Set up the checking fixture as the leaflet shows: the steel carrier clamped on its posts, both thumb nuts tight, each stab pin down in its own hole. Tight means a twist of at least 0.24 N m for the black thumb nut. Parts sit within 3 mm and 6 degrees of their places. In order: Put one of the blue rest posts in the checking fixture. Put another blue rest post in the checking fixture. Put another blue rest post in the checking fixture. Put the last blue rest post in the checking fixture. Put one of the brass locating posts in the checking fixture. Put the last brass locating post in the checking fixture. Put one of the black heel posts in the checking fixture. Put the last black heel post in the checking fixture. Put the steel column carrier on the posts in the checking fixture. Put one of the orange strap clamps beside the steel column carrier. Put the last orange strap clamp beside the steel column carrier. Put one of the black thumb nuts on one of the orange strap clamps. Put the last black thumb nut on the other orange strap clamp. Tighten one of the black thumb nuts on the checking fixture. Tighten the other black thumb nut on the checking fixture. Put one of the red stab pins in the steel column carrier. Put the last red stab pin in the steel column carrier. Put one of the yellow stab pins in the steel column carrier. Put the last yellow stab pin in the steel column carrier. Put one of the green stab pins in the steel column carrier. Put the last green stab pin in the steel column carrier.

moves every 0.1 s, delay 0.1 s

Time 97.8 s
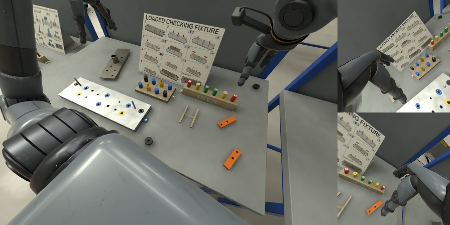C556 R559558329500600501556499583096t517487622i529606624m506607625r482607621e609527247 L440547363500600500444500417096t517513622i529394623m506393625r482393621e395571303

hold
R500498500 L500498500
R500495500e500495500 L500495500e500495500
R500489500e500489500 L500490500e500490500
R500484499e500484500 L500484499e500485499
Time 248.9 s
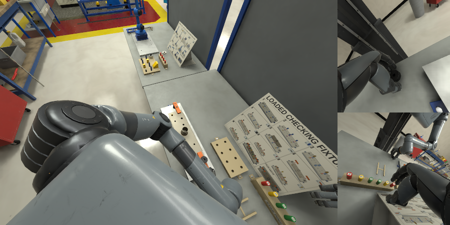C556 R636628245500600500400500507043t517517623i526576625m506576624r487540566e611565176 L528676240500600500587499549045t517484623i526422624m506422624r487460567e487604305

hold
Lt500494500i500505500m500505500
Lt500488500i499510500m500511500
Li499511500m500512500
Lt500500501i500501500m500501500
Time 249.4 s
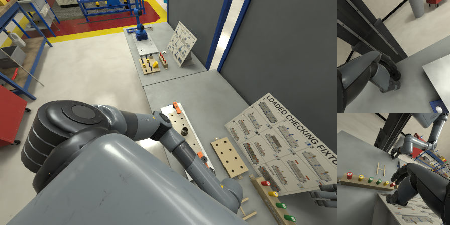C556 R636628245500600500400500507043t517517623i526576625m506576624r487540566e611565176 L528676240501600500587499549030t516476623i526429624m506430625r487460567e487604305

Lt501494499i500502499m500501499r500500499
Lt502483495i499507498m500506497r500500497
Lt503474491i499513497m500511495
Lt503477492m500510496r500500497
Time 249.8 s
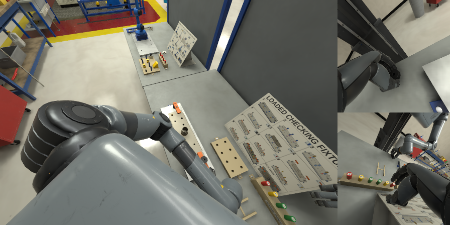C556 R636628245500600500400500507043t517517623i526576625m506576624r487540566e611565176 L528676241501600500587499549025t516472623i526430624m506433623r487460565e487604305

Lt502483496m500508498r500500497
Lt502486496r500500497
Lt502485496i499512497m500507498r500500497
Lr500500497
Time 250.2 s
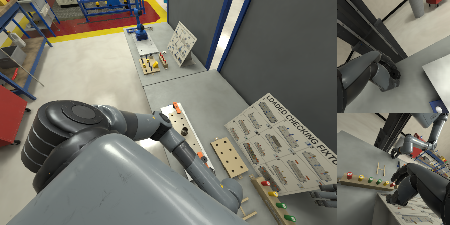C556 R636628245500600500400500507043t517517623i526576625m506576624r487540566e611565176 L528676241501600500587499549024t516473623i526431624m506434624r487460561e487604305

hold
L499495500r500499498
L499486500
L500473501500498500500
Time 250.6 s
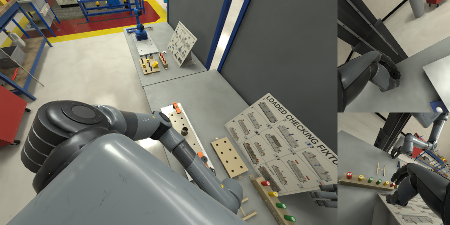C556 R636628245500600500400500507043t517517623i526576625m506576624r487540566e611565176 L528674241501600500587499549024t516473623i526431624m506434624r487459558e487604305

L500458502500495500500r500499499
L499450510500490500500t503482495
L497449523500483500500t504479494i499513497m500508497r500499499
L494459539500477500500t504476492i499514496m500510496
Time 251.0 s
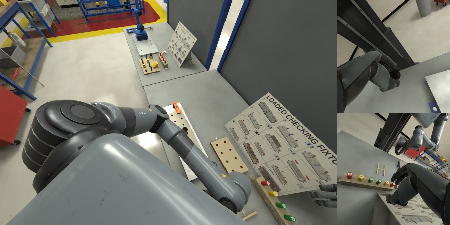C556 R636628245500600500400500507043t517517623i526576625m506576624r487540566e611565176 L527656244501600500581499559024t516473623i526431624m506434624r487458557e484601311

L492475553500473501500t504475492i499515496
L491488562499471501500
L491496564499471500500t504476492
R500500500 L491500564500472500500
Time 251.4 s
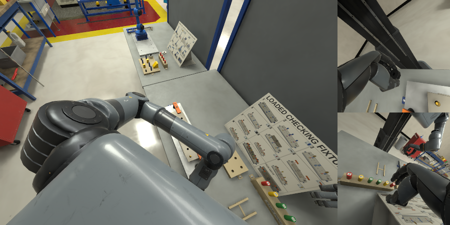C556 R636628245500600500400500507043t517517623i526576625m506576624r487540566e611565176 L524646270501600499547500588024t516472623i526430624m506434623r486457557e459595326

L491500564501472501500
L491500564500472501500
L491500564500472500500
L491500564500472500500
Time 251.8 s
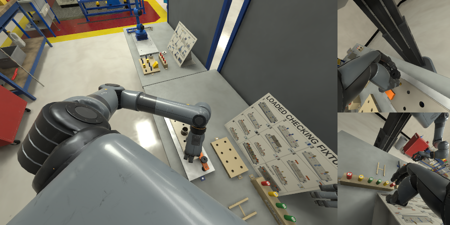C556 R636628245500600500400500507043t517517623i526576625m506576624r487540566e611565176 L521646294500600499512501599024t516472623i526430624m506434623r486457557e443589329

L491500564501472500500
L491500564501472500500
L492499564500472500500
L492499563500472500500t504479493i499514496m500509497
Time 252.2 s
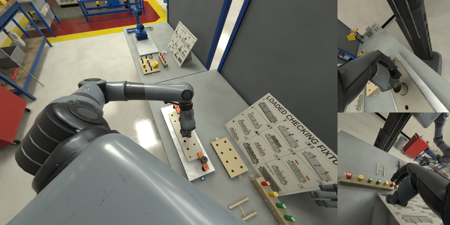C556 R636628245500600500400500507043t517517623i526576625m506576624r487540566e611565176 L518646322500600500471500596024t516472623i526430624m506434623r486457557e430582329

L492500563500472500500t503484495i499511497m500506498
L491501563500474500500t503483495i499512497m500507498
L491501563501476500500t503480493i499514496m500508497
L492503559501481500500t504477492i499515496m500509496
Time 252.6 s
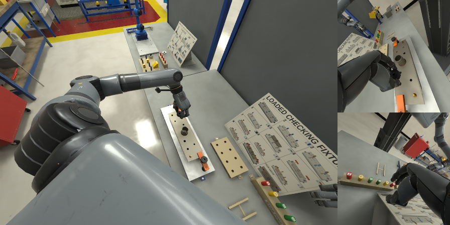C556 R636628245500600500400500507043t517517623i526576625m506576624r487540566e611565176 L514647349500600499435501576024t516473623i526430624m506434624r486457557e426579329

L494507550501488500500t504476492m500510496
L496512535501495500500i499516496
L498513520
L499511508501500500500
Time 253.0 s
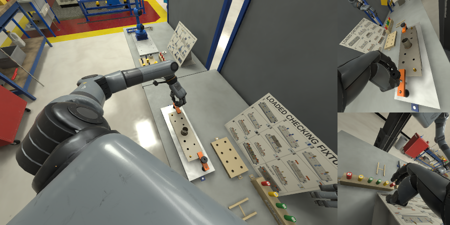C556 R636628245500600500400500507043t517517623i526576625m506576624r487540566e611565176 L512651368500600499424501565024t516473623i526431624m506434623r486457557e431580331

Lt503482495i499512497m500506498
L500501499t503484495i499511497m500505498
L500500499
hold
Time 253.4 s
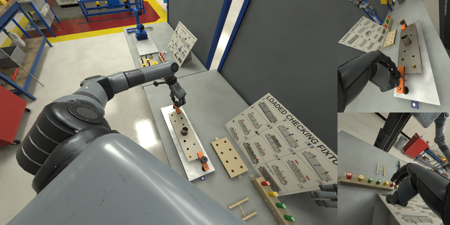C556 R636628245500600500400500507043t517517623i526576625m506576624r487540566e611565176 L512652369500600500424500565024t516473623i526431625m506434623r486457557e433581331

L501501500
L501503500
L502505500
L502505500
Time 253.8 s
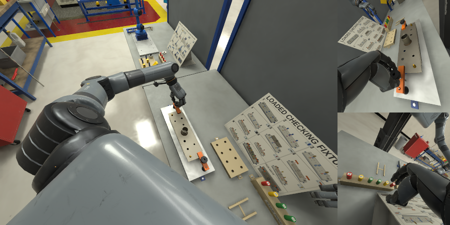C556 R636628245500600500400500507043t517517623i526576625m506576624r487540566e611565176 L512653369500600500424500565024t517473623i526431625m506434623r486457557e433581331

L501504500
L500503500
L500503500
L500504499
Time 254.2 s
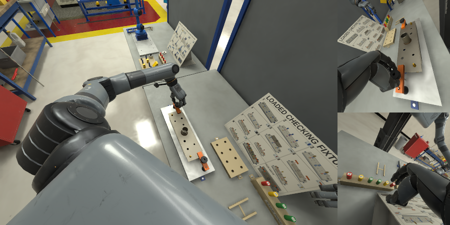C556 R636628245500600500400500507043t517517623i526576625m506576624r487540566e611565176 L513655369500600500424500565024t517473623i526431625m506434623r486457557e435582331

L500505499
L499506500
L500505501
L500504500
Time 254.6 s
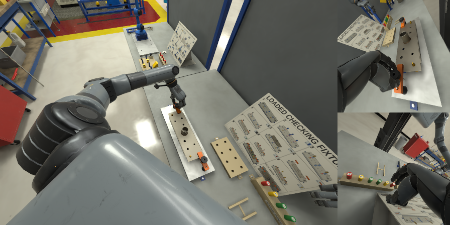C556 R636628245500600500400500507043t517517623i526576625m506576624r487540566e611565176 L513657369500600500424500565024t517473623i526431625m506434623r486457557e435583331

hold
Lt502481495i499513497m500506498
Lt503478493i499514496m500508497
Lt503475492i499515496m500509497
R494501503
R485502507
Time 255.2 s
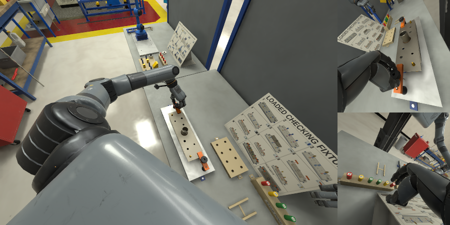C556 R636628245500600500400500507043t517517623i526576625m506576624r487540566e611565176 L513658369500600500424500565024t516473623i526431624m506435623r486457557e436583331

R470504513
R455506519500499500500
R445507523
R441508526500498500500
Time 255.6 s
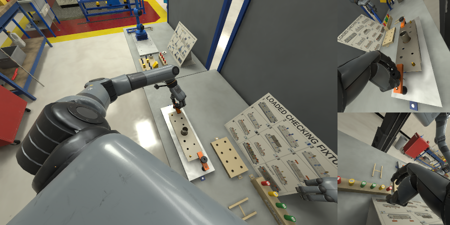C556 R624629250500600500400500507043t517517623i526576625m506576624r487540566e610566175 L513658369500600500424500565024t516473623i526431624m506435623r486457557e435583331

R439508527
R438508527501498501500
R438508527501498501500
R439508526
